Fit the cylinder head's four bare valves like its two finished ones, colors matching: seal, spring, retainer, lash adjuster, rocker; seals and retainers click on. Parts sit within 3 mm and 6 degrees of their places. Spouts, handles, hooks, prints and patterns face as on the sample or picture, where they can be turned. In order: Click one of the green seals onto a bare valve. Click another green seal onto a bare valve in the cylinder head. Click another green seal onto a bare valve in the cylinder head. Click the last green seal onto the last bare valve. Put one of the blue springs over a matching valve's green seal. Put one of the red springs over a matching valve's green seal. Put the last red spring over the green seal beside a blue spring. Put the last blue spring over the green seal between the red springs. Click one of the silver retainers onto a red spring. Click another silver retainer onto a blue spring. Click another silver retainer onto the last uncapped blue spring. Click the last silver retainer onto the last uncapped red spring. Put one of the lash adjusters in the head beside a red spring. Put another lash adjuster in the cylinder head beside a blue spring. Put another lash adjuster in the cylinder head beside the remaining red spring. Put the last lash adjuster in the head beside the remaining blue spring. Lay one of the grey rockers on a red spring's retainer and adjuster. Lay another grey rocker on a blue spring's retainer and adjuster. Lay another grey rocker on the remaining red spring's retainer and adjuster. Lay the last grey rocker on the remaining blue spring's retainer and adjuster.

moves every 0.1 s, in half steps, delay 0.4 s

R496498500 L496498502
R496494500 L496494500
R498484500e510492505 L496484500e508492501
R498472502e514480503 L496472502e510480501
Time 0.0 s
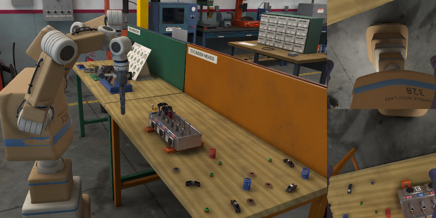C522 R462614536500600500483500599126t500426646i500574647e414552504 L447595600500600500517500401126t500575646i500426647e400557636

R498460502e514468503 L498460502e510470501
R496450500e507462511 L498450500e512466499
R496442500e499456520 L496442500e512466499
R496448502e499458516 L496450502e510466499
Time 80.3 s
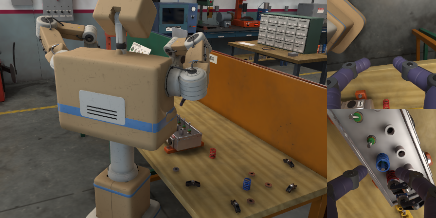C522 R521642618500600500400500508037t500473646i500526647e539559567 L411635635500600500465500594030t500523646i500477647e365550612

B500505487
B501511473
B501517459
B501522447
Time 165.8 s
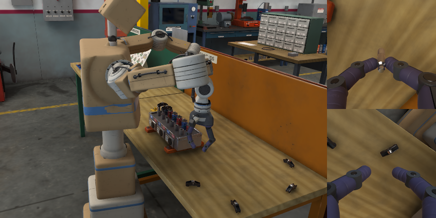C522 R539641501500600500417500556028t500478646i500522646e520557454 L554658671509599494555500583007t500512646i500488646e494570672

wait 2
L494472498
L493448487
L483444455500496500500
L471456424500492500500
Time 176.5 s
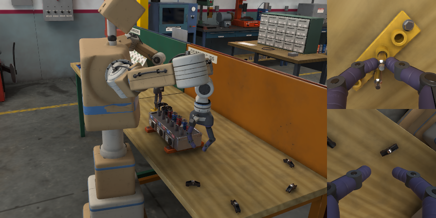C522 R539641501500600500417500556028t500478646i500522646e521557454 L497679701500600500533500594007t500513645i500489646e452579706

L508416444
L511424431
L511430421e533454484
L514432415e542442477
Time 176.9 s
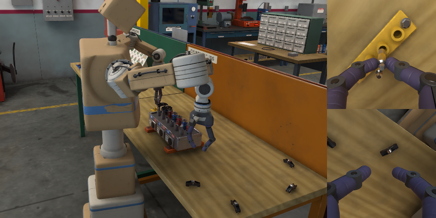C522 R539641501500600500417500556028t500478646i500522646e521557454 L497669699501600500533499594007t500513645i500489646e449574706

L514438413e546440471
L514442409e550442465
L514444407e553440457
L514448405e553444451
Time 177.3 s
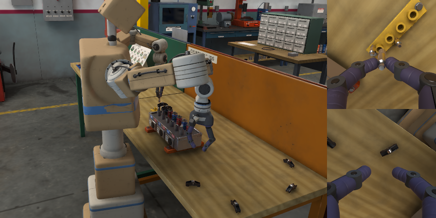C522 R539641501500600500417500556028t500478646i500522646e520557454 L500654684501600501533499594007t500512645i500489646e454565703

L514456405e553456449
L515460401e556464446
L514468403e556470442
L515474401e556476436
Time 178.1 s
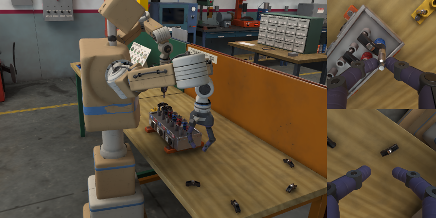C522 R539641501500600500417500556028t500478646i500522646e521557454 L507634644500600501533499594007t500512645i500489646e477545682

L507568450
L504570474
L499550492
L496524500
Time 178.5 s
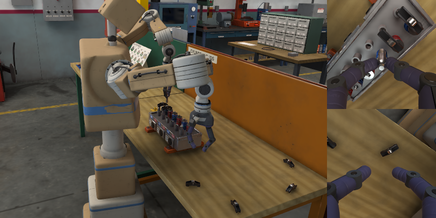C522 R539642501500600500417500556028t500478646i500522646e520557454 L510638623500600501533499594007t500512645i500489646e490547666

hold
hold
hold
hold
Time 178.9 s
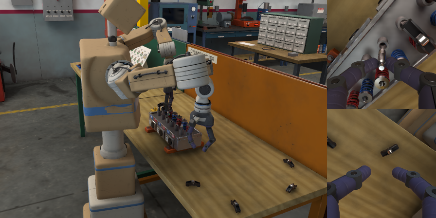C522 R539641501500600500417500556028t500478646i500522646e520557454 L511651618500600501533499594007t500512645i500489646e495555662

L498498504
L498498506
hold
hold
hold
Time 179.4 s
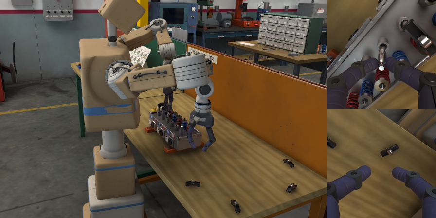C522 R539641501500600500417500556028t500478646i500522646e520557454 L511651618500600500533499594007t500512645i500489646e495555663

L494504504498500502500
L490512505496500502500
L492520505
L496524502498500500500
L498526500
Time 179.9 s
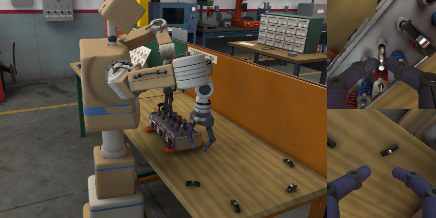C522 R539641501500600500417500556028t500478646i500522646e520557454 L511651618500600500533500594007t500512645i500489646e495556663

L498524502i500512495
L496512502
hold
hold
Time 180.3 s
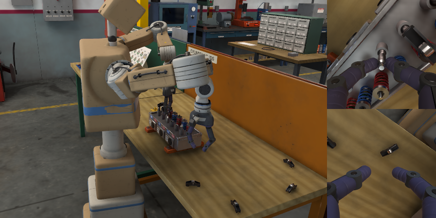C522 R539641501500600500417500556028t500478646i500522646e520557454 L510656619499600498533502594007t500512645i500489646e496560664

Lt500495498i500509496
Lt500498499i500503499
Lt500501500i500499500
Lt500503500i500497500
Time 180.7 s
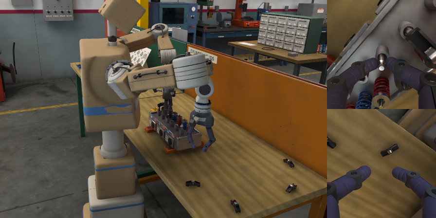C522 R539641501500600500417500556028t500478646i500522646e520557454 L510659619499600498533502594007t500513645i500489646e497561664

Lt500503500i500496500
hold
Li500497500
Lt500501500
L498492502i500498500
L498468502i500498501
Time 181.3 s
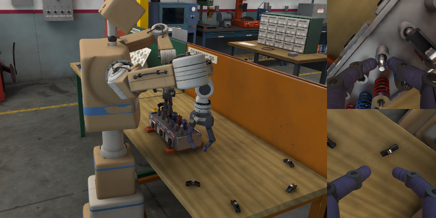C522 R539641501500600500417500556028t500478646i500522646e520557454 L510659619499600498533502594015t500516646i500485646e497561664

L498440506t500502501i500498501e481454509
L492428532
L490426561i500499500
L486444587t500501500
L483466603
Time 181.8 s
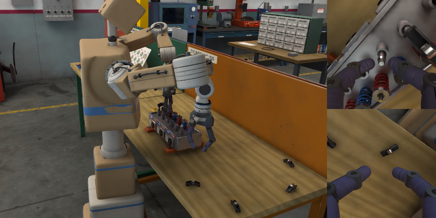C522 R539641501500600500417500556028t500478646i500522646e520557454 L510652619499600498533502594018t500517646i500483646e495556665

L483488611502500500500
L485504609e440510562
L485520607e444518554
L485534603
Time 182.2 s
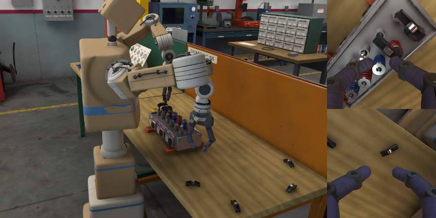C522 R539641501500600500417500556028t500478646i500522646e520557454 L508640636500600498533502594021t500519646i500482647e481549680

L486552597
L486564585
L487576575
L489582567504500498500
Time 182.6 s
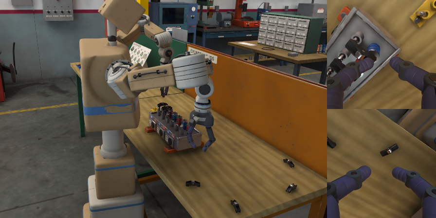C522 R539641501500600500417500556028t500478646i500522646e520557454 L505645660500600498533502594021t500519646i500482647e468554694

L492580554e491562517
L493570538e493562514
L495540520
L498512506
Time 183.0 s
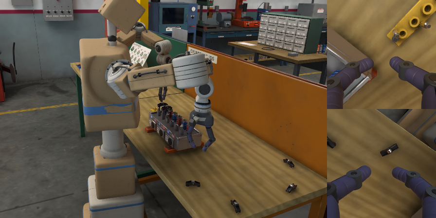C522 R539641501500600500417500556028t500478646i500522646e520557454 L503661677499600499533501594021t500519646i500482647e462565700

hold
hold
hold
hold
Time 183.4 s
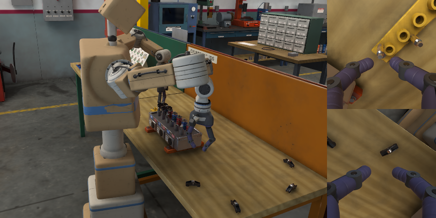C522 R539641501500600500417500556028t500478646i500522646e520557454 L502671683500600500533501594021t500519646i500482647e461573702

L500496496
L500496494
hold
hold
hold
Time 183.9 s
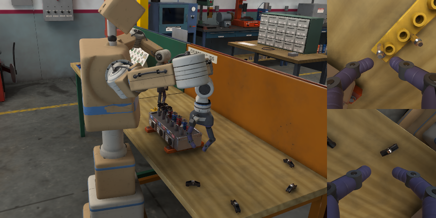C522 R539641501500600500417500556028t500478646i500522646e520557454 L502671683500600500533500594021t500519646i500482647e461573702

L494518500
L490536499t500499500i500501500
L492540499t500495498i500506498
L498530500t500499500i500501500
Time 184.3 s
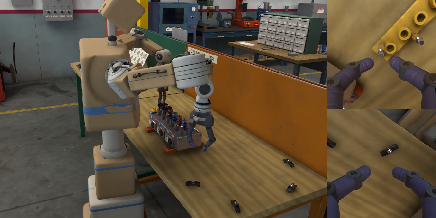C522 R539641501500600500417500556028t500478646i500522646e520557454 L503671682500600500533500594021t500519646i500482647e461573702

L498516500t500496499i500505499
L498504500t500501501i500499501
hold
Lt500496501i500503501
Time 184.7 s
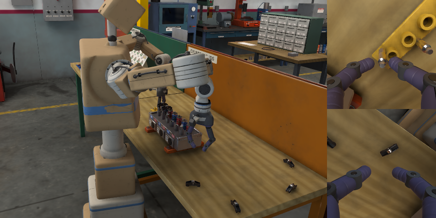C522 R539641501500600500417500556028t500478646i500522646e520557454 L502679682500600500533500594015t500516645i500485646e463577702

hold
Lt500495500i500505500
Lt500496500i500503500
Lt500496498i500506498
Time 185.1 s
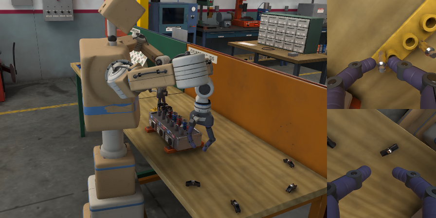C522 R539641501500600500417500556028t500478646i500522646e520557454 L502680682500600500533500594015t500516646i500485647e462578702

Lt500493496i500510495
Lt500491495i500514493
hold
Li500513495
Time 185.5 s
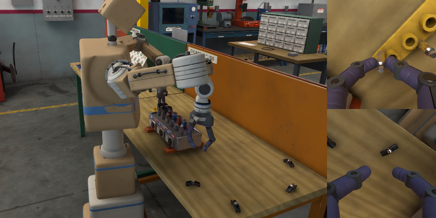C522 R539641501500600500417500556028t500478646i500522646e520557454 L502680682500600500533500594009t500512647i500487647e462578702

hold
hold
hold
hold
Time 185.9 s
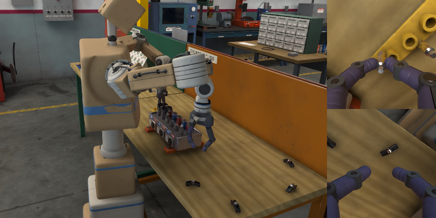C522 R539641501500600500417500556028t500478646i500522646e520557454 L502680682500600500533500594007t500512646i500488646e462578702

L498496500
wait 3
L498468500
L498436498
L499412488
L502398474
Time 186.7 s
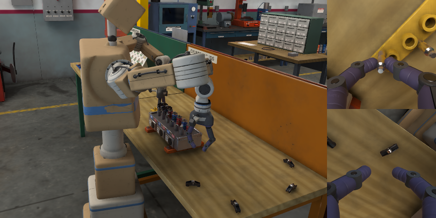C522 R539641501500600500417500556028t500478646i500522646e520557454 L502680682500600500533500594007t500512646i500488646e462578702

L507396456
L510402443e524438478
L511410431498500502500e532428466
L511416423e537426456
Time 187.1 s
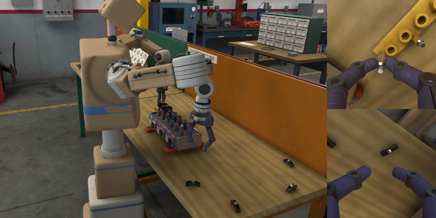C522 R539641501500600500417500556028t500478646i500522646e520557454 L502666681501600500533500594007t500512646i500488646e459570703

L514426413e541434453
L514436407e544436443
L516448403e546444437
L517458397498500502500e551458433
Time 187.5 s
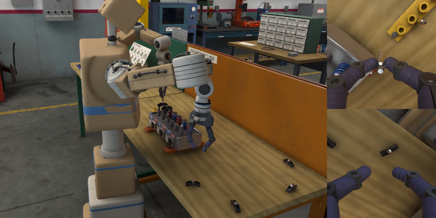C522 R539641501500600500417500556028t500478646i500522646e521557454 L504646668501600499533500594007t500512646i500488646e464556697

L517476395496500502500e557478434
L519492391e561488428
L519516395
L517536399496500500500
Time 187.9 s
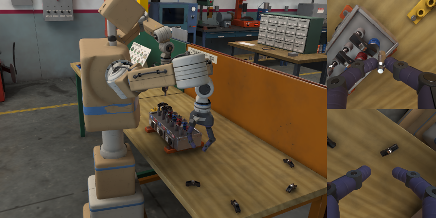C522 R539641501500600500417500556028t500478646i500522646e520557454 L508633648500600500533500594007t500512646i500488646e474544684

L514554413
L511568425
L508570442
L507562458
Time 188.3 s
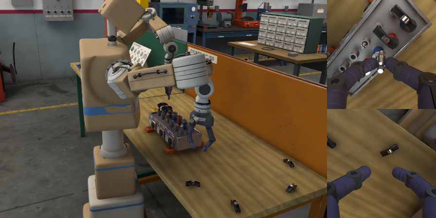C522 R539641501500600500417500556028t500478646i500522646e520557454 L513634625499600499533502594007t500512646i500488646e488544667

L501534480
L498510496498500498500
hold
hold
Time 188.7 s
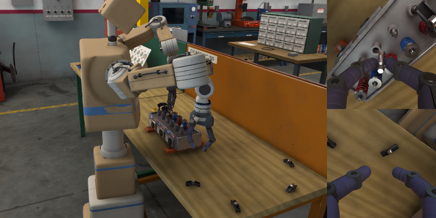C522 R539641501500600500417500556028t500478646i500522646e520557454 L515648609499600498533503594007t500511646i500488646e498555655

hold
hold
L498498504
hold
